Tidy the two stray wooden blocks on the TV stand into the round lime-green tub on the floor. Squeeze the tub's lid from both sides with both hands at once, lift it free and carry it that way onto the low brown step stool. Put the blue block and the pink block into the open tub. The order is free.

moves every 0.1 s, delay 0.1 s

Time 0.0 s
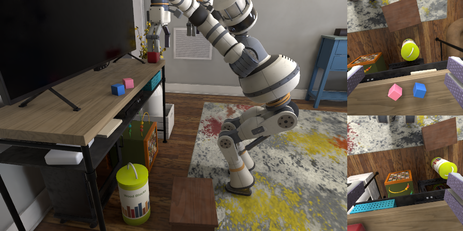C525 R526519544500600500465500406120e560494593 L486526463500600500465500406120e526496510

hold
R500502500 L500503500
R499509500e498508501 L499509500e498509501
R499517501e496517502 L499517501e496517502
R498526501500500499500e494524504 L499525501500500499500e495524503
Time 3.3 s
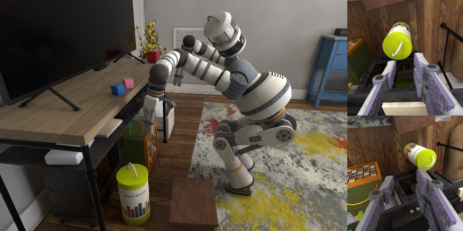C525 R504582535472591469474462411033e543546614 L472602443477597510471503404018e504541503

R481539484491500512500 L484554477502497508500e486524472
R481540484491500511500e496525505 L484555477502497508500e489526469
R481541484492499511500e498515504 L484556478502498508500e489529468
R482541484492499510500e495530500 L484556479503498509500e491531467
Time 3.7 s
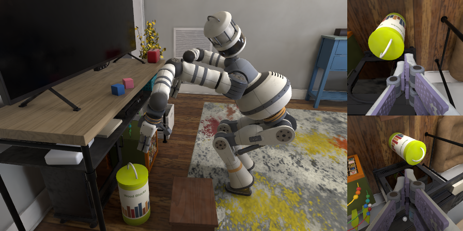C525 R497598529460581458481448417000e541556617 L465623434468594514474505404000e498550492

R482540485493500510500 L483555481503498509500e494533468
R482541484493500509500 L482555484503498509500e497534469
R482541484493500509500 L481555487503498509500e500536471
R483541484494500508500 L481556491502498510500e502538474
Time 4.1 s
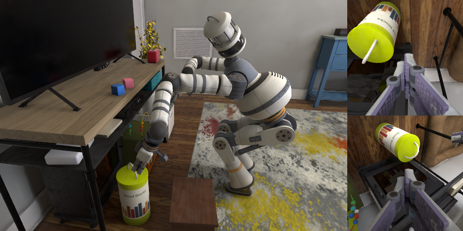C525 R490614522450571450489438422000e539568616 L459645428458589517475507403000e496563479

R482542485494500507500 L479557496502498510500e504541477
R482541485495500507500 L478556502502498510500e507542481
R482542485495500507500 L477556507503499510500e510545483
R483540485495500507500 L477554513502500510500e512545487
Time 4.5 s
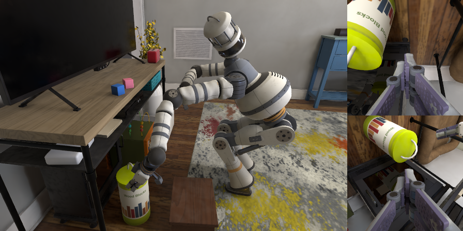C525 R483630516444562445496432427000e538584611 L451667427447582520476508403000e497579469

R484539486495501507500 L477552519502500510500e515546491
R486534488496501506500 L478545523502500509500
R488530490497501505500 L481540523502500508500
R490523492497500504500 L485529519501500506500
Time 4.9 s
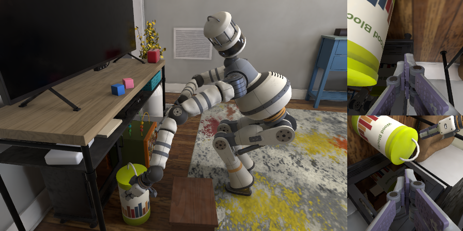C525 R477644510440554441502427432000e541598604 L442687434438575523475508404000e503597464

R492516495 L490518514501500504500
R495509498 L494508508
R498504500500501501500 L498503503500500501500
hold
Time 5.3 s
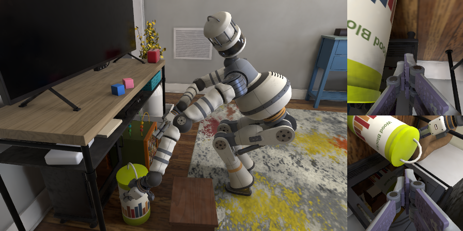C525 R475649508438551440504426433000e542604600 L439694438434572523475508404000e508606463

L499500501
hold
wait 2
R499502500 L501502500
R500509500e492497501 L501509499e496503496
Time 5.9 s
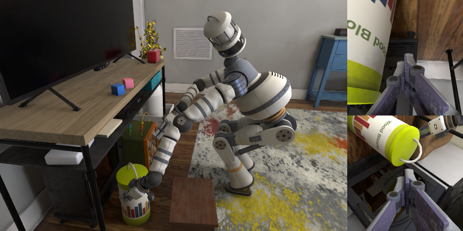C525 R475650508438550440504426433000e543605600 L439694439434572523475508404000e508607463

R500518500500500499500e486500502 L501519499e492507493
R500527500e483507502 L500527500e490513492
R500529500e485512500 L500530500e493519491
R500529500e487514500 L500529500e494520492
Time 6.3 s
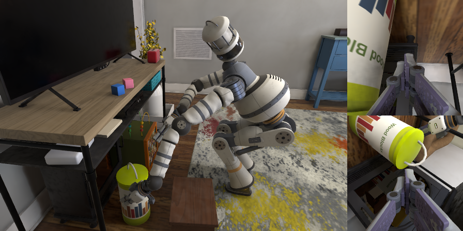C525 R475656508438551440503426433000e539606600 L439701438434572523475508404000e506610461

R500526500e488514500 L500526500e493517493
R500522500e489513501 L499521501e492514494
R499520500e490512500 L499520500e494513493
R499521500e490511499 L499521500e496514491
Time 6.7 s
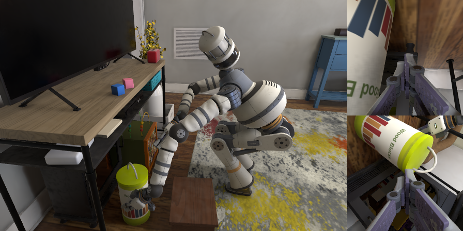C525 R475667508438551440503425433000e534612601 L439711438434572523475508404000e503617458

R500519500500500501500e490508498 L499518500e497512490
R500513500e491501498 L499512500e498506489
R500505500e494496497 Le501501491
Re497494497
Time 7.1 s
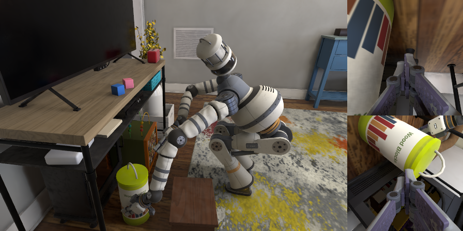C525 R475674508438550440504425433000e530615600 L438718438434572523475507404000e502622454

hold
hold
hold
L501506503500501500500
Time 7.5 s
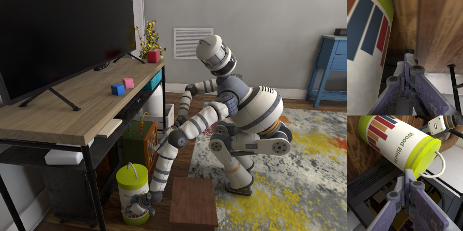C525 R475674508438550440504426433000e530613599 L438718438434572523475508404000e502621453

L501512506500502501500
L501520510500503501500
L501525513499504501500
L502523515
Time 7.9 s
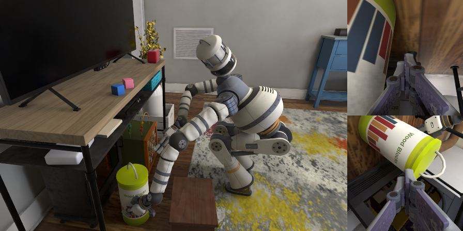C525 R475674508438550440504426433000e530613599 L439723441434571525472507404000e504627454

L504517515500502500500
L505509514500501500500
L506505515
L507504520
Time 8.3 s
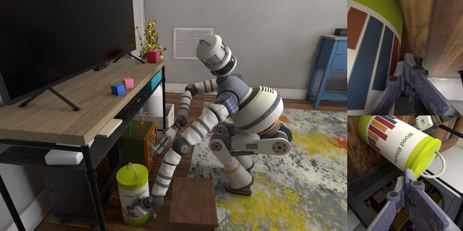C525 R475674508438550440504426433000e530613599 L440729445435571526469507405000e507634457

L508505523
L507502519
L507502519
L505502516
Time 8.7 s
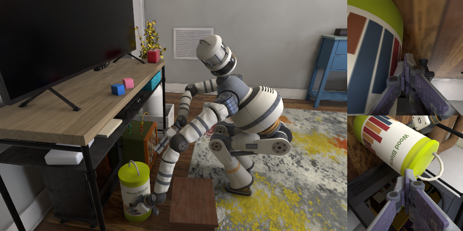C525 R475674508438550440504426433000e530613599 L443730450434571526469506405000e504629458

L504502514
hold
hold
hold
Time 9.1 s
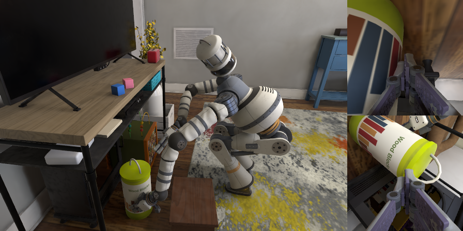C525 R475674508438550440504426433000e530613599 L444730454434571526470506405000e502627458

R499501498 L500500502
R498501497499501500500 L499496499
R497502496498501499500 L497488493501503499500
R497501496 L495478487501504499500
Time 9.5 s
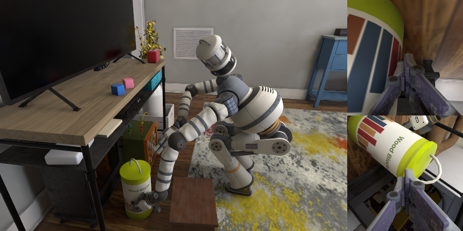C525 R474674508437550440503425434000e530614599 L444729454435571527469507405000e502627458

R497502495498501500500 L493469485501507498500
R497502494497501500500 L491461487501510496500
R495503494497502500500 L490454491501513495500
R494503493497502500500 L490451493501515494500
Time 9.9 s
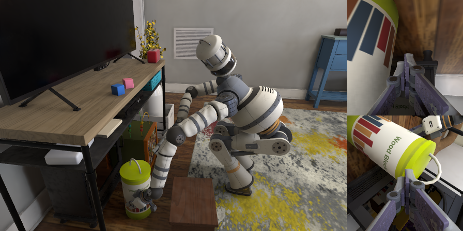C525 R473675506437548439502423437000e530617597 L441716448441573534459509409000e501618454

R494503492496502499500 L490450496501515494500e492469501
R494502491496502499500 L490450498502514494500e493474504
R495502492496502500500 L490449501502514495500e494476506
R496502494497502500500 L490449504502514495500
